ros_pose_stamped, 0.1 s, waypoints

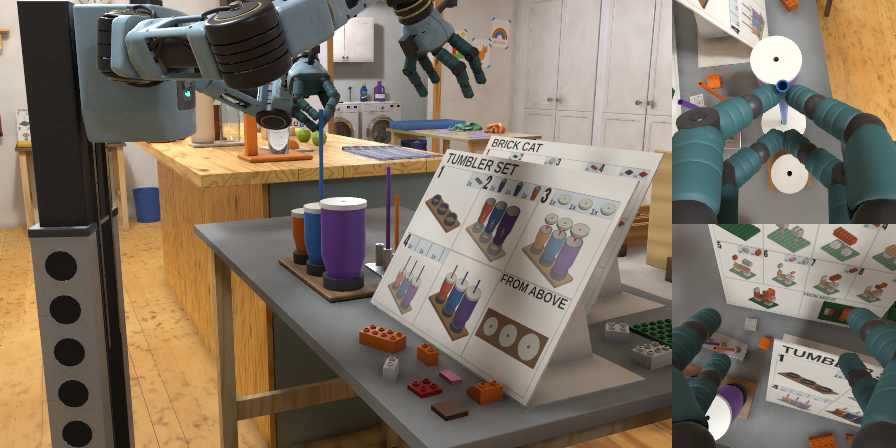R 584 -171 377, 49 35 -80, 58 -82 0, 84, tips 19 -50 131, 19 51 131, -19 50 131, -19 -50 131. L 366 -10 311, 15 -64 -75, -98 -22 -1, 2, tips 18 8 131, 19 -10 131, -19 -6 130, -19 5 130. Base. Camera 323 -1316 386, 6 98 -21, 100 -6 -1
right_pose: {position: {x: 0.5843, y: -0.1714, z: 0.3773}, orientation: {x: -0.904, y: -0.287, z: -0.301, w: 0.097}}
right_gripper: {position: 0.0842}
right_thumb: {thumb_x: 0.0191, thumb_y: -0.0499, thumb_z: 0.1307}
right_index: {index_x: 0.0186, index_y: 0.0506, index_z: 0.1312}
right_middle: {middle_x: -0.0186, middle_y: 0.0501, middle_z: 0.1312}
right_ring: {ring_x: -0.0186, ring_y: -0.0496, ring_z: 0.1311}
left_pose: {position: {x: 0.3663, y: -0.0102, z: 0.3111}, orientation: {x: 0.730, y: -0.587, z: 0.276, w: 0.216}}
left_gripper: {position: 0.0018}
left_thumb: {thumb_x: 0.0185, thumb_y: 0.0081, thumb_z: 0.1307}
left_index: {index_x: 0.0186, index_y: -0.0099, index_z: 0.1312}
left_middle: {middle_x: -0.0186, middle_y: -0.0060, middle_z: 0.1302}
left_ring: {ring_x: -0.0186, ring_y: 0.0053, ring_z: 0.1301}
base: {forward: 0.0000, left: 0.0000, turn_left: 0.000}

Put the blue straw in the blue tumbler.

right_pose: {position: {x: 0.5844, y: -0.1714, z: 0.3773}, orientation: {x: -0.903, y: -0.294, z: -0.299, w: 0.098}}
right_gripper: {position: 0.0847}
right_thumb: {thumb_x: 0.0190, thumb_y: -0.0501, thumb_z: 0.1307}
right_index: {index_x: 0.0186, index_y: 0.0506, index_z: 0.1311}
right_middle: {middle_x: -0.0186, middle_y: 0.0511, middle_z: 0.1310}
right_ring: {ring_x: -0.0186, ring_y: -0.0506, ring_z: 0.1310}
left_pose: {position: {x: 0.3668, y: -0.0107, z: 0.3050}, orientation: {x: 0.730, y: -0.587, z: 0.276, w: 0.215}}
left_gripper: {position: 0.0000}
left_thumb: {thumb_x: 0.0185, thumb_y: -0.0004, thumb_z: 0.1270}
left_index: {index_x: 0.0186, index_y: 0.0042, index_z: 0.1245}
left_middle: {middle_x: -0.0186, middle_y: 0.0047, middle_z: 0.1247}
left_ring: {ring_x: -0.0186, ring_y: -0.0053, ring_z: 0.1245}
base: {forward: 0.0007, left: 0.0007, turn_left: 0.000}
